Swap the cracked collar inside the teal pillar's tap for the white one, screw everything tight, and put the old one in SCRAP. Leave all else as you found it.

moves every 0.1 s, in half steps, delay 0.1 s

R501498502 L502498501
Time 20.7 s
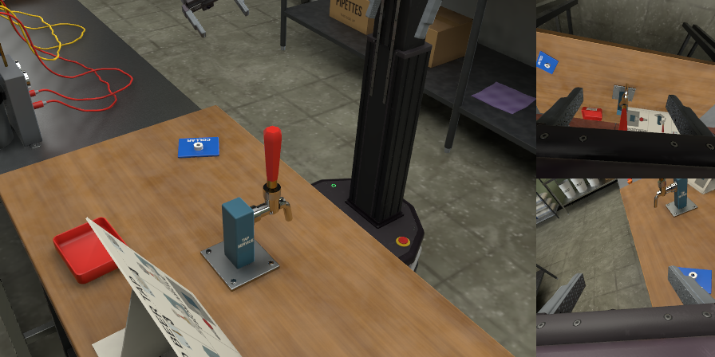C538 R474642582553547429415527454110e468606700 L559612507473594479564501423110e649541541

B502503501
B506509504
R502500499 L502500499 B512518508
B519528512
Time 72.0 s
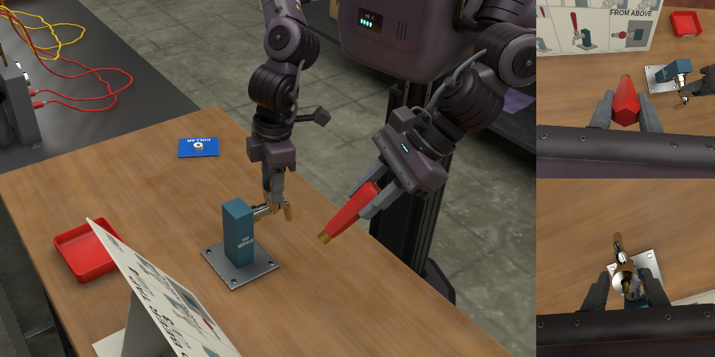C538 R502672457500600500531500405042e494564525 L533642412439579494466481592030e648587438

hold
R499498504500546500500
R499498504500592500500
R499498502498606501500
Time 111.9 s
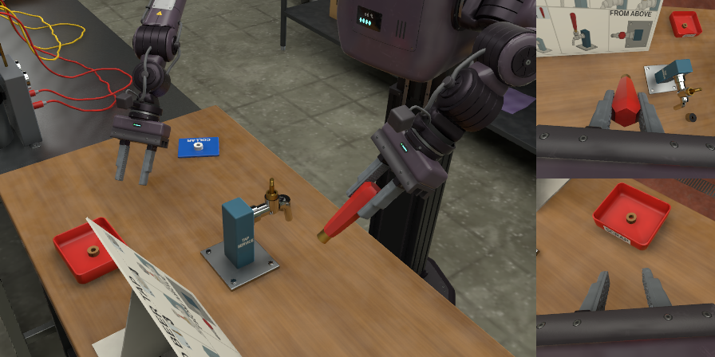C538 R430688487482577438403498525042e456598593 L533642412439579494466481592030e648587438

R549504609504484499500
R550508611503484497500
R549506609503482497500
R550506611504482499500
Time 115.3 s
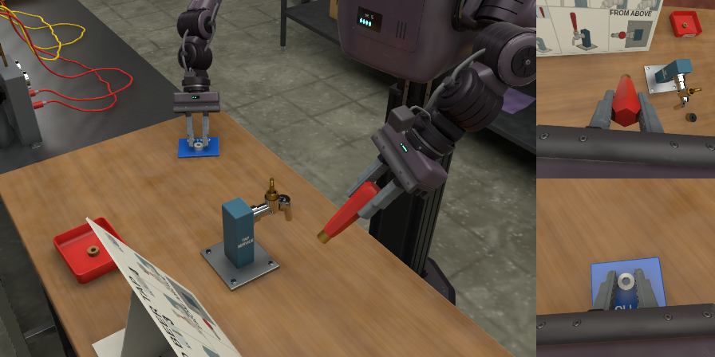C538 R457703540504580441400500494021e481603637 L533642412439579494466481592030e647587438

hold
hold
R501470502
R503438497500502500500
R516420481502506499500
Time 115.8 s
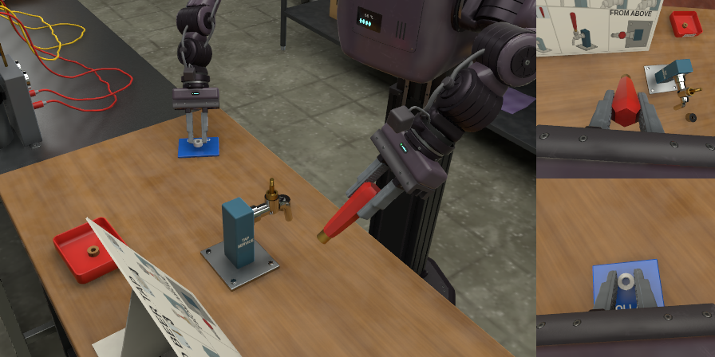C538 R457698540504580441400500494021e482603638 L533642412439579494466481592030e647587438

R526416460502512499500
R540432435504520499500
R550454418506526498500
R554464410506528498500
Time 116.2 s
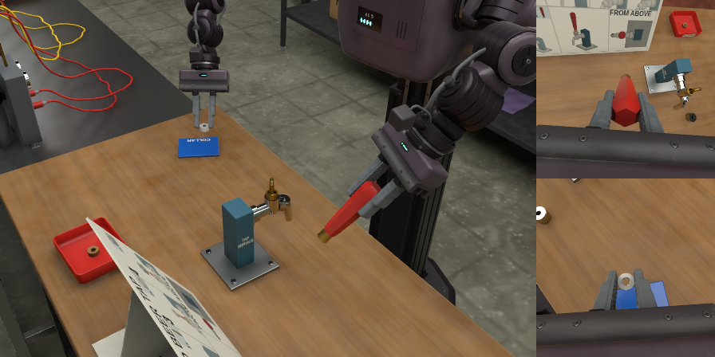C538 R464683529497582443400501506021e484603639 L533642412439579494466481592030e647587438

R554464410504528501500
R556464412502528501500e409482376
R557464414502528499500
R553464415500530500500
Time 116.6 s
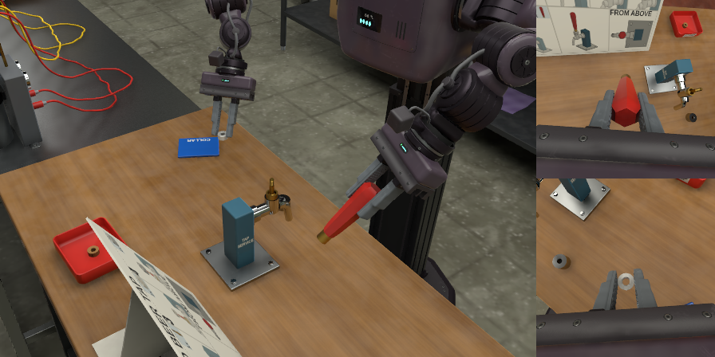C538 R476675508485584447404500527021e465601619 L533642412439579494466481592030e647587438

R555468416500530500500
R555466414501528502500
R555464414499528502500
R557464415496528501500e543440320
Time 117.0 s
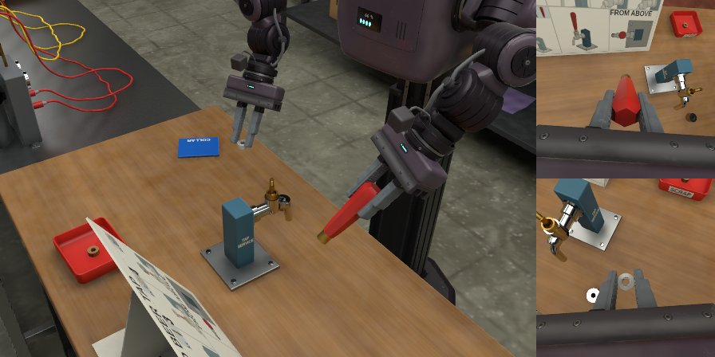C538 R488668489473583452412499547021e455593578 L533642412439579494466481592030e648587438

R559464415496528501500e571408339
R555464416497528503500e598402359
R553466421495528504500e609416385
R542472436494522502500e596440421
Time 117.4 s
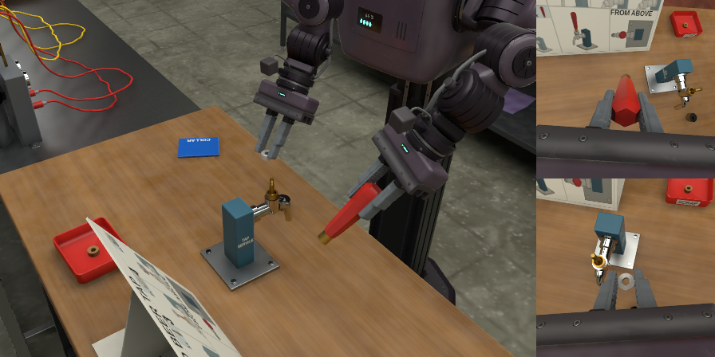C538 R500660469462582457424499565021e470575542 L533642412439579494466481592030e648587438

R531480456496514501500e573460450
R517488479498508501500e542480474
hold
hold
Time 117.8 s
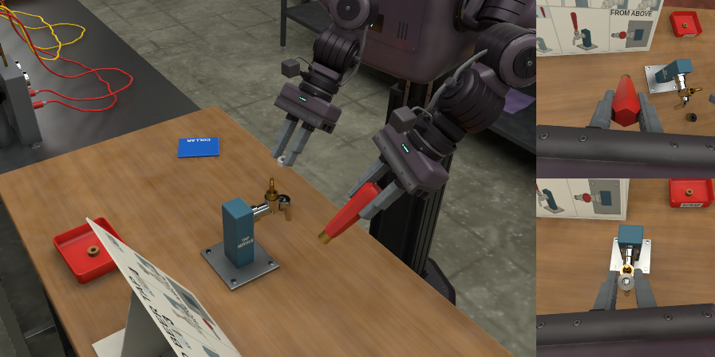C538 R506656460456580459431499573021e487565530 L533642412439579494466481592030e647587438

hold
R487504489e504498499
R473508478e502500499
R476510482e497508497
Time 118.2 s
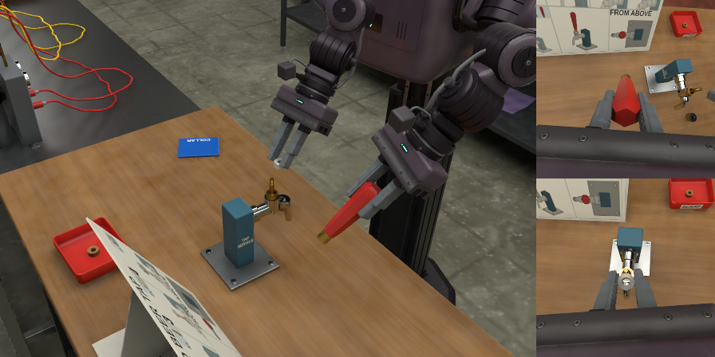C538 R503657458456580459431499573021e487565530 L533642412439579494466481592030e647587438

R485514490e496512495
R493516498
R501516502
R501516504
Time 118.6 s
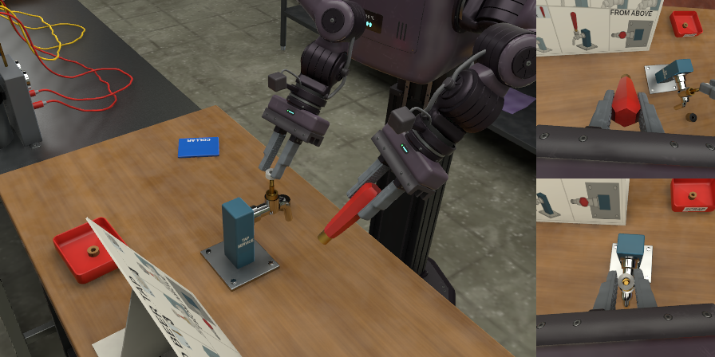C538 R500661456456580459431500573021e487566529 L533642412439579494466481592030e648587438

R501518504
R501522502
R499526502
R499526504
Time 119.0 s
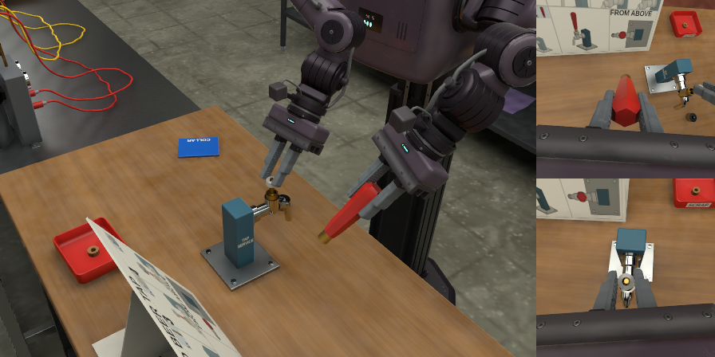C538 R500665456456580459431499573021e487569528 L533642412439579494466481592030e648587438

R501524504
R501514504
hold
hold
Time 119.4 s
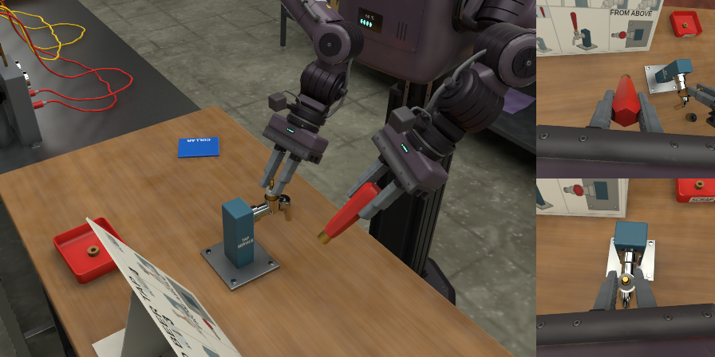C538 R500670456456580459431500573021e487572526 L533642412439579494466481592030e648587438

hold
hold
R499498504
hold
R499498502
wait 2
R499498504500500500523
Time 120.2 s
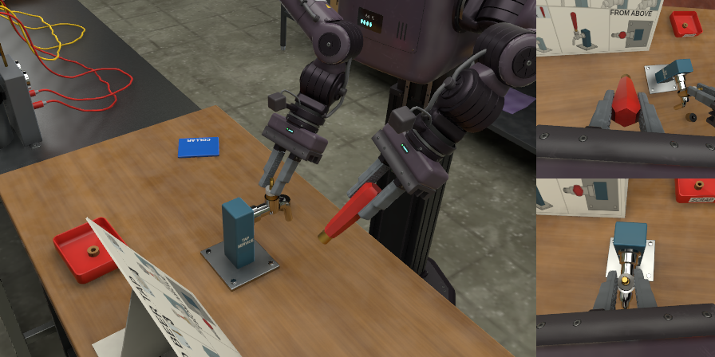C538 R500670456456580459431500573021e487572526 L533642412439579494466481592030e648587438

hold
hold
hold
hold
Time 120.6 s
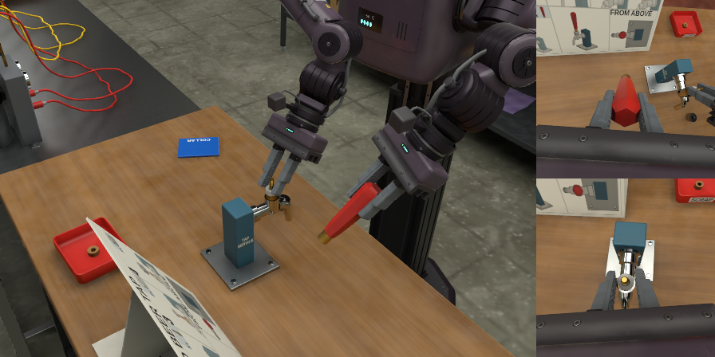C538 R500670456456580459431500573032e486572526 L533642412439579494466481592030e648587438

hold
R503496503
R511476511
R521456523500498500508
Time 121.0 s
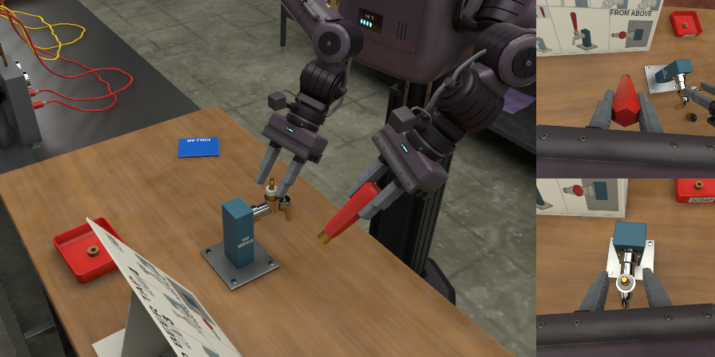C538 R501669456456580459431499573044e487572526 L533642412439579494466481592030e648587438

R524456535508490500500
R523470544521476502500
R516504550538456502500e486484523
R509538554548438501500e475498523
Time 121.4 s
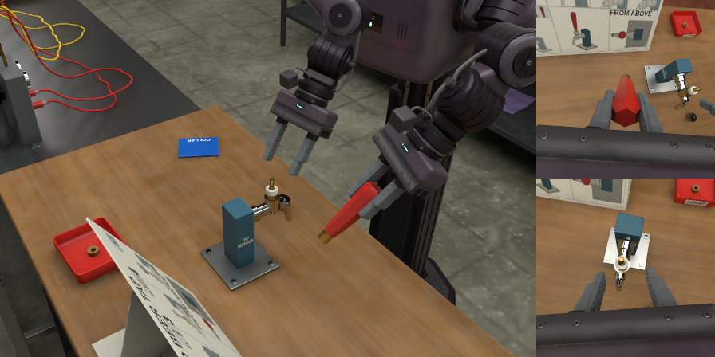C538 R506661464461584463422491562052e486566530 L533642412439579494466481592030e648587438

R505552555549428497500e471508523
R503554557548424493500e472512520
R506552559545420490500e474514518
R508554558540420487500e478516512
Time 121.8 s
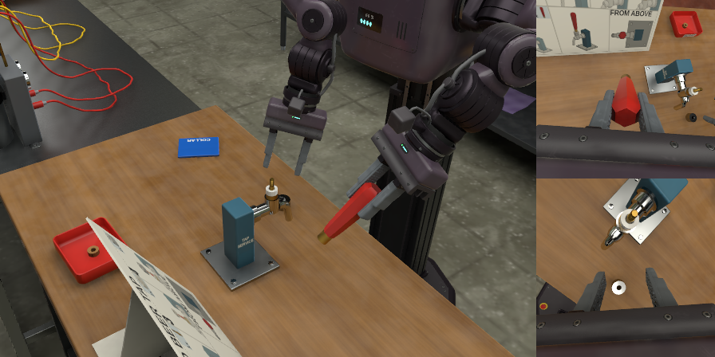C538 R507673476480596481402480505052e480566536 L533642412439579494466481592030e647587438

R505560557534420482500
R504564551528426480500
R503560534517452487500
R500552516507478494500
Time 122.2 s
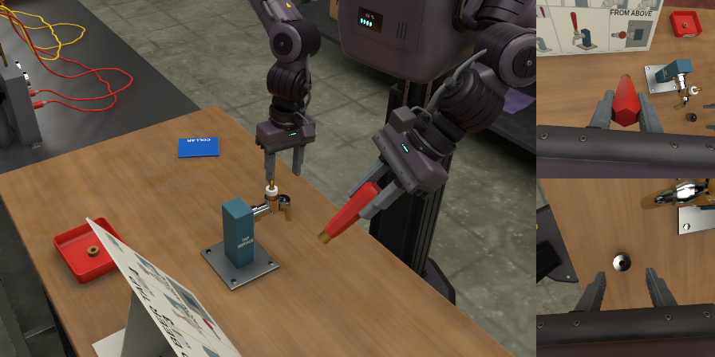C538 R508687487498600499414498448052e476571538 L533642412439579494466481592030e648587438

R502530506
R501510504
hold
hold
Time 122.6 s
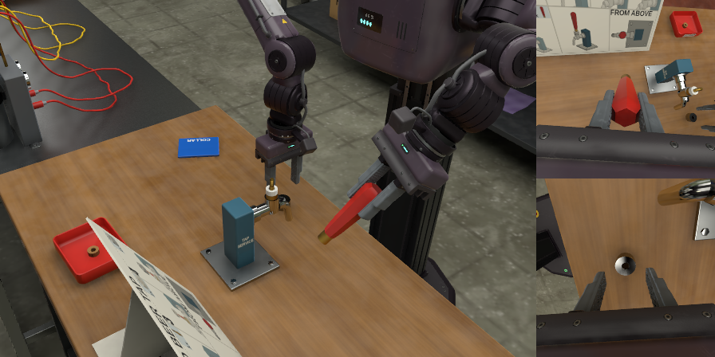C538 R508693488500600500417500444052e475575535 L533642412439579494466481592030e648587438

R499520504500500500496
R499540504
R501544504
R499536504
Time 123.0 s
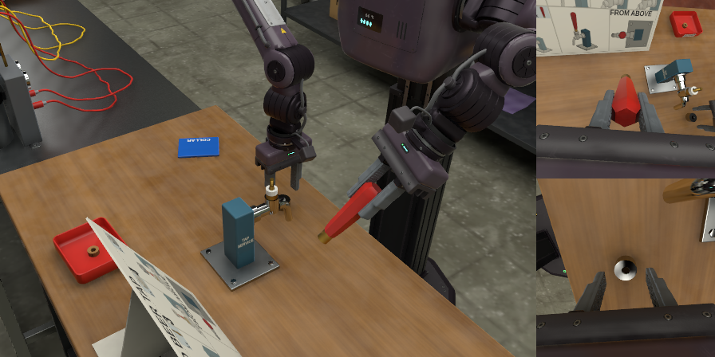C538 R508698488500600500417500444051e475578534 L533642412439579494466481592030e648587438

R499530502
R501526504
R501516502
hold
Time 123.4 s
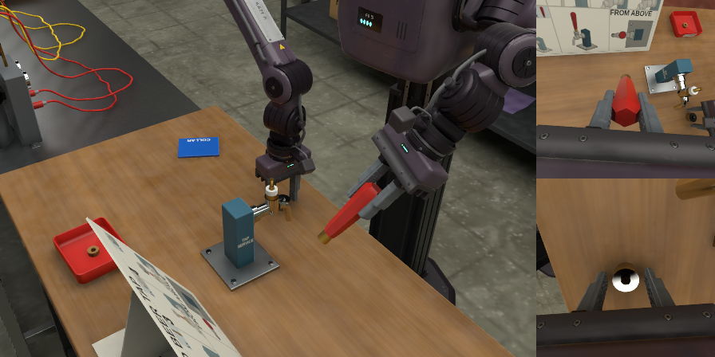C538 R508705488500600500417500444048e475583532 L533642412439579494466481592030e648587438

hold
R501498504500500500460
R501498504500500500460
R499498504500500500460
R499498502
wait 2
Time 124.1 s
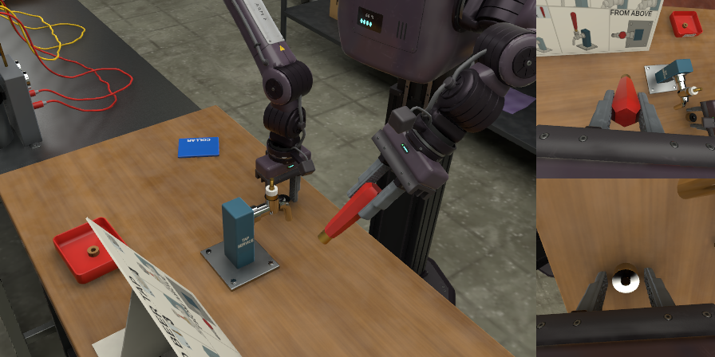C538 R508705488500600500417500444048e475584531 L533642412439579494466481592030e648587438

hold
hold
R501500504498500501467
hold
